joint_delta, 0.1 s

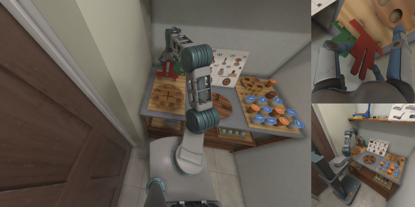R joints 21 -38 35 70 17 57 -78, 750 39 198, 34 -6 -94, 19 98 0, 83, tips 0 -50 157, 108 0 151, 0 53 158, -108 0 151. Torso joints 593. Base. Camera 10 162 731, 54 -1 -84, -2 -100 0

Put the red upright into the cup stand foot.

R537477461558485481503485t500521494i498500501m500465490r502500501 B500500500
